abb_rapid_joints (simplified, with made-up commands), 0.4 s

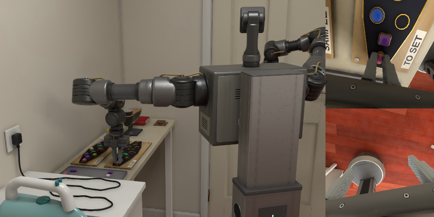R joints 123 39 -123 106 -73 21 153, 514 -319 223, 0 0 -100, 0 -100 0, 110. L joints 91 73 -112 112 -70 -8 -78, 390 491 28, 0 0 -100, -42 -91 0, 13. Torso joints 721. Base. Camera -1220 581 679, 95 -18 -24, -19 -98 -2
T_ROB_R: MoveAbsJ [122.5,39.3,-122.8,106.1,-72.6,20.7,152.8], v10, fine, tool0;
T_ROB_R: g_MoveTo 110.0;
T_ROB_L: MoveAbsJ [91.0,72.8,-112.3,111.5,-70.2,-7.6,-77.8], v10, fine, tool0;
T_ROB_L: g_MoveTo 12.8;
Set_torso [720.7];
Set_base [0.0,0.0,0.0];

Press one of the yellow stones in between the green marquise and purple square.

T_ROB_R: MoveAbsJ [122.4,39.2,-122.8,106.1,-72.6,20.6,152.8], v10, fine, tool0;
T_ROB_L: MoveAbsJ [91.4,73.0,-112.0,111.8,-70.6,-7.4,-77.7], v20, fine, tool0;
T_ROB_L: g_MoveTo 30.8;
